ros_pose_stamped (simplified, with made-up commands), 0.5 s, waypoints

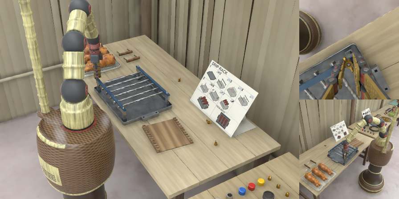R 505 389 128, 0 -1 -100, 73 68 -1, 18. Base. Camera -868 -1259 1462, 61 53 -58, 66 -75 0
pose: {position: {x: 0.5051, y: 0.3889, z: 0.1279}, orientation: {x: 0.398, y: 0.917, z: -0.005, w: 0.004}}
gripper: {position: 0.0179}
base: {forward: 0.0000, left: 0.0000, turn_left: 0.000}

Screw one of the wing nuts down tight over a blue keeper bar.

pose: {position: {x: 0.5046, y: 0.3888, z: 0.1279}, orientation: {x: 0.416, y: 0.909, z: 0.000, w: 0.002}}
gripper: {position: 0.0360}
base: {forward: -0.0001, left: -0.0001, turn_left: 0.000}
